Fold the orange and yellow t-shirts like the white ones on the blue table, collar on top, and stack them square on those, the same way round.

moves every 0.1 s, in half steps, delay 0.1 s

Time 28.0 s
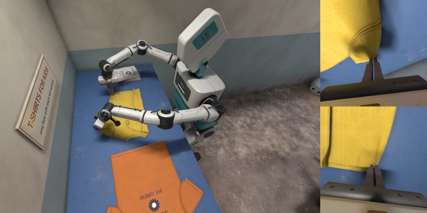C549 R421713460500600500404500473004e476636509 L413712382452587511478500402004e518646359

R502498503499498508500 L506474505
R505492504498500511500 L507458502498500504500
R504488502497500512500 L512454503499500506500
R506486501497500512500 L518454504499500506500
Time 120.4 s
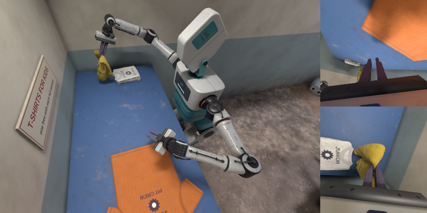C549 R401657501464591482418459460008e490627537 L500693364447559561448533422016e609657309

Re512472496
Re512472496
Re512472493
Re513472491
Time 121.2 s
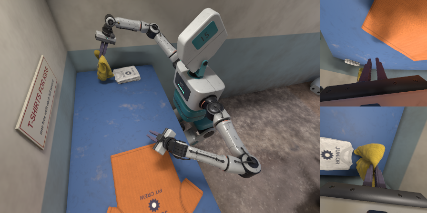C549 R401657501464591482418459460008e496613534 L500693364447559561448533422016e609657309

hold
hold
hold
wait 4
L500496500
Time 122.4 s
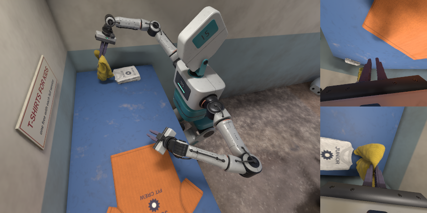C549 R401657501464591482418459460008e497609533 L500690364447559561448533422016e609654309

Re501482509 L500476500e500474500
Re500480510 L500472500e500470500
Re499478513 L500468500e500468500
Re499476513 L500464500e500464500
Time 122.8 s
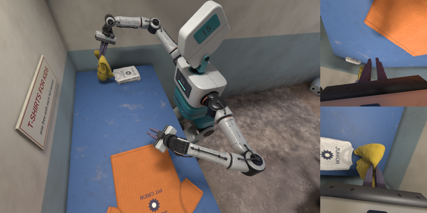C549 R401657501464591482418459460008e497605536 L500683364447559561448533422016e609648309

Re499474513 L500464500e500462500
Re498476514 L500460500e500460500
Re497476512 L500460500e500460500
Re498474511 L500458500e500460500
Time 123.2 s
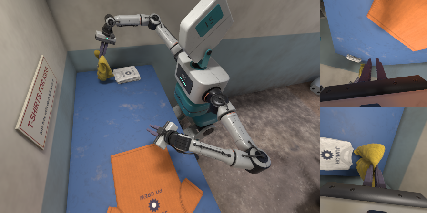C549 R401657501464591482418459460008e496599538 L500674364447559561448533422016e609639309

Re497474510 L500456500e500460500
Re497476510 L500456500e500460500
Re497476510 L500456500e500460500
Re496476508 L500458500e500460500
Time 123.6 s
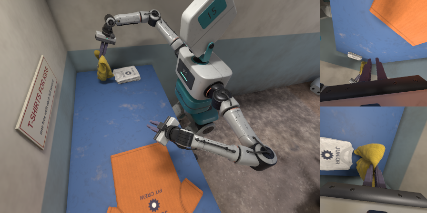C549 R401657501464591482418459460008e496594541 L500665364447559561448533422016e609630309

Re496476508 L500460500e500460500
Re496474508 L500462500e500460500
Re496472505 L500464500e500458500
Re495472504 L500468500e500460500
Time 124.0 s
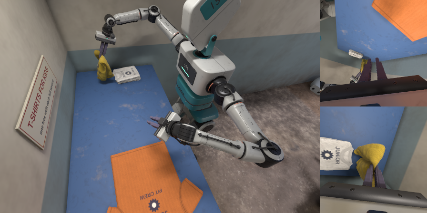C549 R401657501464591482418459460008e495588542 L500656364447559561448533422016e609621309

Re495476504 L500468500e500464500
Re497480502 L502474499e500470500
R500498500e497484502 L500476500e500476500
Re498488501 L500480500e500482500
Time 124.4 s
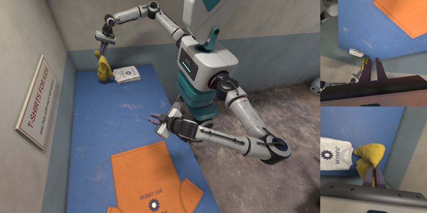C549 R401657501464591482418459460008e494583542 L500650364447559561448533422016e609614309

Re498492501 L500486500e500486500
R502498499 L500490500e500490500
L500494500
hold
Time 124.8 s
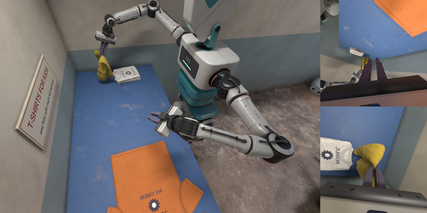C549 R401657501464591482418459460008e494582543 L500648364447559561448533422016e609612309

hold
hold
hold
Re499516508
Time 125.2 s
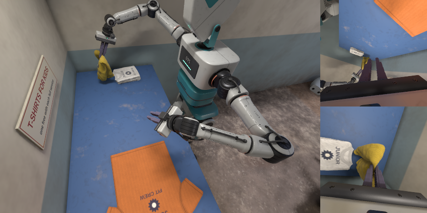C549 R401657501464591482418459460008e494582543 L500648364447559561448533422016e609612309

Re497532517
Re496540518 L500500500
Re496538515
Re497536512
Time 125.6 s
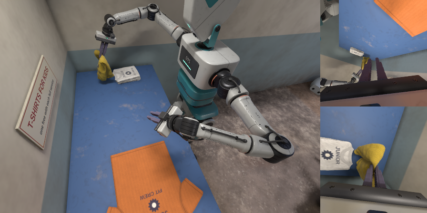C549 R401657501464591482418459460008e493590546 L500648364447559561448533422016e609612309

Re498534511
Re496536508
Re495538506
Re496536505
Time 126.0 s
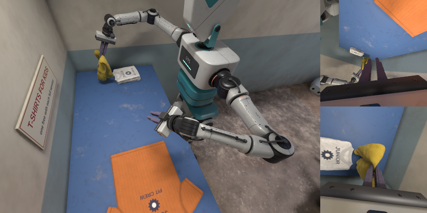C549 R401657501464591482418459460008e493596548 L500648364447559561448533422016e609612309

Re498530504
Re497534502
Re496534501
Re493530498
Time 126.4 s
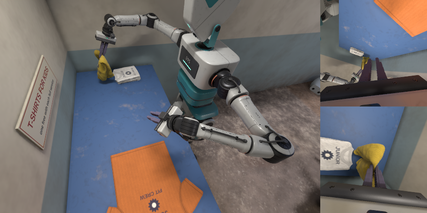C549 R401657501464591482418459460008e491605549 L500648364447559561448533422016e609612309

Re496528498
Re495532496 Le500502500
Re494534495 Le500498500
Re494532492
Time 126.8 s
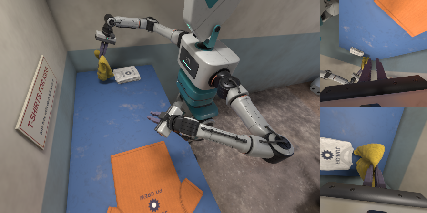C549 R401657501464591482418459460008e490612548 L500648364447559561448533422016e609612309

Re493532490
Re495536489
R498498501e493532488
Re495534486
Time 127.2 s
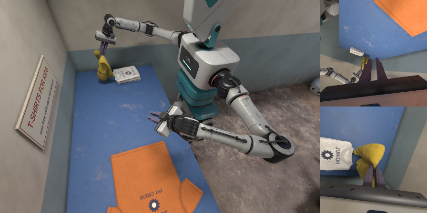C549 R401657501464591482418459460008e489619546 L500648364447559561448533422016e609612309

Re491536481
Re492538479
Re492540476
Re493540473
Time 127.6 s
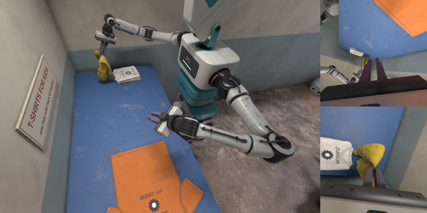C549 R401657501464591481418459460008e488628541 L500648364447559561448533422016e609612309

Re490536470
Re490530470
hold
hold
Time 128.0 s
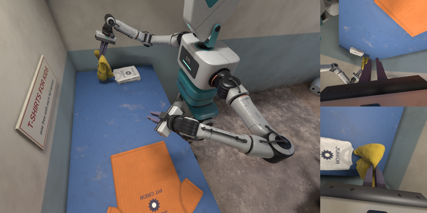C549 R401657501464591481418459460008e486634536 L500648364447559561448533422016e609612309

Re499504496
hold
hold
R500500500
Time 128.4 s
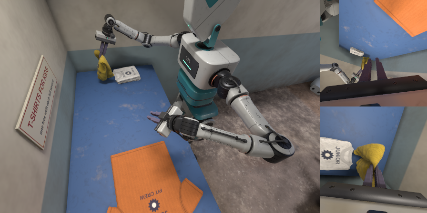C549 R401657501464591482418459460008e486635535 L500648364447559561448533422016e609612309

hold
hold
hold
hold
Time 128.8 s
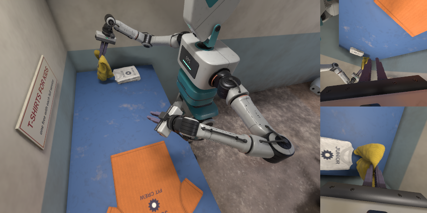C549 R401657501464591482418459460008e486635535 L500648364447559561448533422016e609612309

hold
hold
R491502494
R481506491
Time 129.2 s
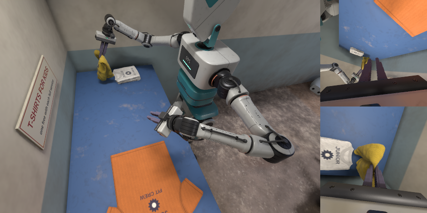C549 R400657501464591482418459460008e486634535 L500648364447559561448533422016e609612309

R477508489501500502500
R481510491
R484510492500500503500
R488512494
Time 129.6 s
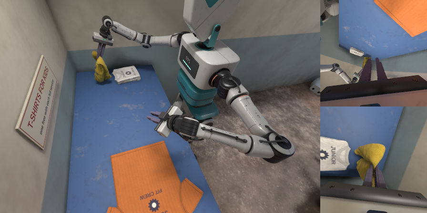C549 R396659499463591482418458460008e484634532 L500648364447559561448533422016e609612309

R496514498
R501516502500500503500
R509518506
R519520509500500503500
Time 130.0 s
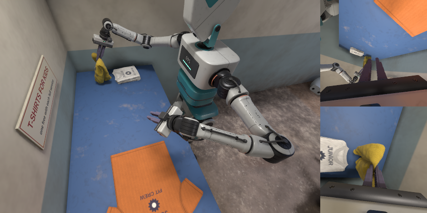C549 R396663499462590482419457460008e485635532 L500648364447559561448533422016e609612309

R521516509498500504500
R523516511498498504500
R524516512498498504500
R527514513498500504500e531520529
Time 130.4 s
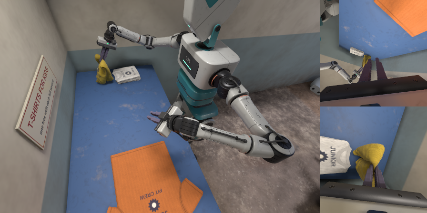C549 R401667501459589480420454460008e492640540 L500648364447559561448533422016e609612309

R529514513498500504500
R528514514498500504500
R528514514498500504500
R529516513498498504500
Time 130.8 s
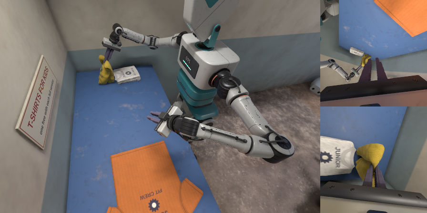C549 R407670504456587479422451461008e497643545 L500648364447559561448533422016e609612309

R529518513498498504500
R531518515497500502500
R531516515497500502500
R531516515498500504500e543504528
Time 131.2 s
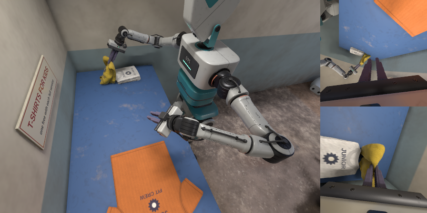C549 R414674508453585477423448462008e508644555 L500648364447559561448533422016e609612309

R531516515499500506500e542506524
R531516515498500504500
R531516515498500504500
R532516514496498505500
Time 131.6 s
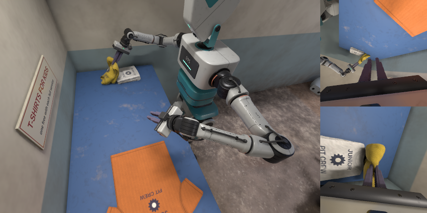C549 R421678511450583476425444463007e518645560 L500648364447559561448533422016e609612309

R532516514496498505500
R531516515498500504500
R531516515499500506500
R531516515499500506500
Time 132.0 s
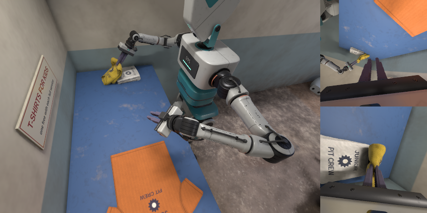C549 R428681514447580474428440464007e529649562 L500648364447559561448533422016e609612309

R531516515498500504500
R528516514498500504500
R528518514498500504500
R528518514498500504500
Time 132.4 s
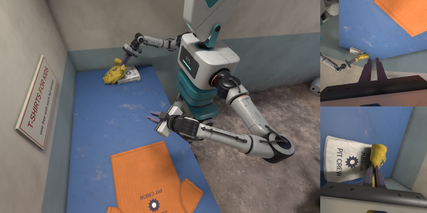C549 R434685518444578472430437465007e539655562 L500648364447559561448533422016e609612309

R527516513498500504500
R525516511500500503500
R525518511500500503500
R523518511498500504500
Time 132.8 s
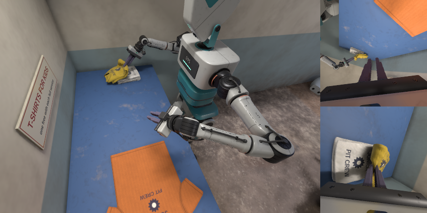C549 R440688520442576472432435466007e549658560 L500648364447559561448533422016e609612309

R523516511498500504500
R521514509498500504500
R520514510
R519516509500500503500
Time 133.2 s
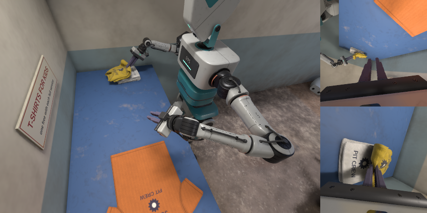C549 R445692523439574470434433467007e557661557 L500648364447559561448533422016e609612309

R517514510498500504500
R517512510
R516512508500500503500
R514512505500500503500
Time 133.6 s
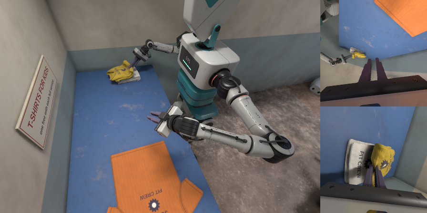C549 R448694525438572470435431468007e562662556 L500648364447559561448533422016e609612309

R514512505500500503500
R512510506
R507506502498500501500
R503502500
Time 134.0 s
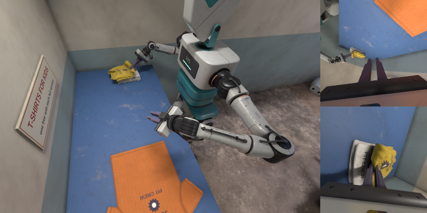C549 R451697526436571469437429468007e567663554 L500648364447559561448533422016e609612309

hold
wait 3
R501500502500500503500
R504502505498500504500
R506504508496500505500
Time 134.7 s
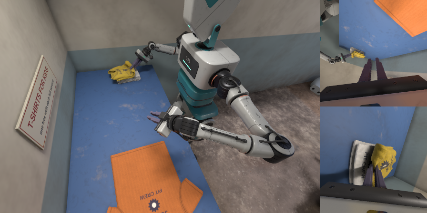C549 R451697526436570469437428469007e569663553 L500648364447559561448533422016e609612309

R506504508496500508500
R506504508496500508500
R508506507496498508500
R508506507497498510500
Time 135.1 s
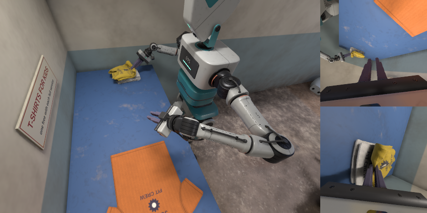C549 R452698528433566467441425471007e572664551 L500648364447559561448533422016e609612309

R507506510495500511500
R509506509494500509500
R508506507494500509500
R506506505496500508500
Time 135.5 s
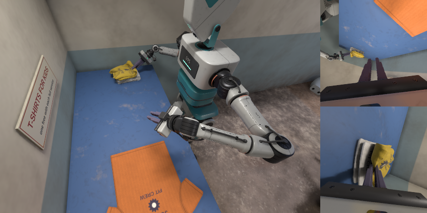C549 R454699530428559464447419474007e578665547 L500648364447559561448533422016e609612309

R508504504497500510500
R508504504496502508500
R506504505496502508500
R505504504498500507500
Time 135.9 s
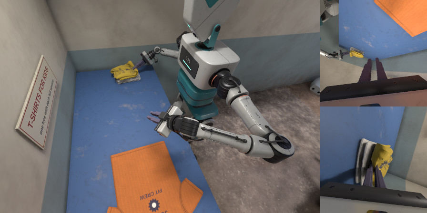C549 R455700531424553463452415477007e581666543 L500648364447559561448533422016e609612309

R504504502498500504500
hold
hold
hold
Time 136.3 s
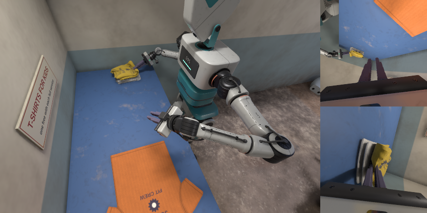C549 R456701531422550462455413478007e582667541 L500648364447559561448533422016e609612309

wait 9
R500500500500500500519
R500498500
R497494500
R496490498
R499498498
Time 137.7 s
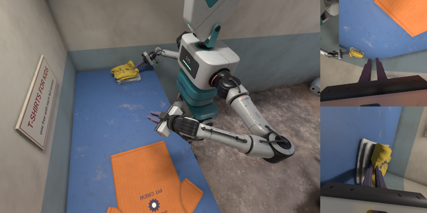C549 R455699530422550462455413478025e582667542 L500648364447559561448533422016e609612309

R499500498
hold
R500500500
R507500502
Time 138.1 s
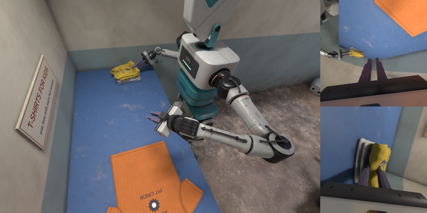C549 R455699530422550462455414478026e582667542 L500648364447559561448533422016e609612309

R515500507
R517500510
R517500510
R519500509
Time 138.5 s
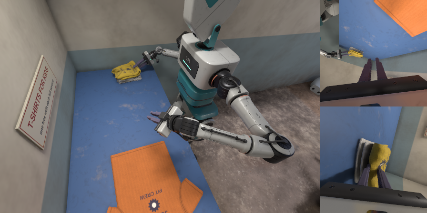C549 R458699532422550462455413478026e584666542 L500648364447559561448533422016e609612309

R519502509
R519502509
R519502509
R519502509
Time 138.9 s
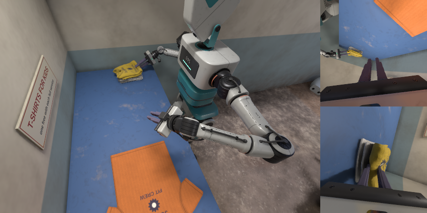C549 R461699534422550462455413478026e587665541 L500648364447559561448533422016e609612309

R516500508
R516500508
R516498508
R512490503504500495500
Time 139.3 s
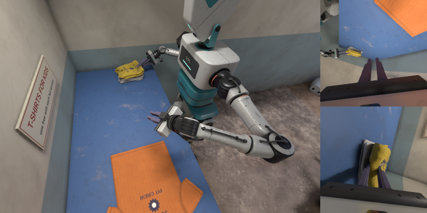C549 R466698536422550462455413478026e590663539 L500648364447559561448533422016e609612309

R506478498505500489500
R505470496506498488500e497480527
R505470496506498488500e490492517
R504472495506500488500e485500511
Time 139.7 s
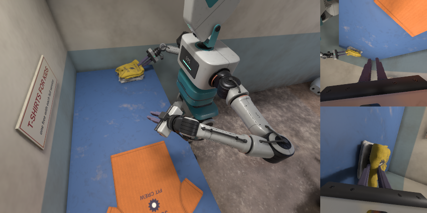C549 R467694536426556463450417475026e591660543 L500648364447559561448533422016e609612309

R502470496506500488500e486494518
R503470498506500488500e486486525
R503474498506500488500e484492522
R503484498e489502508
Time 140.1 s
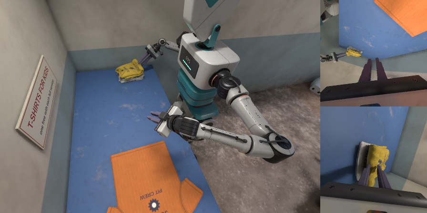C549 R468687535432566467441425471026e587658548 L500648364447559561448533422016e609612309

hold
hold
hold
hold
hold
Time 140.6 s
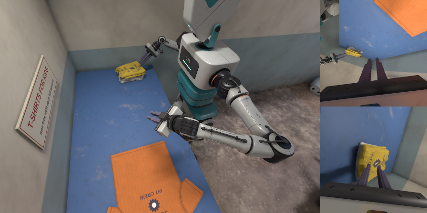C549 R469686535433567467440426470026e586658548 L500648364447559561448533422016e609612309

Re494510492
Re485534476
Re477550462
Re471554457
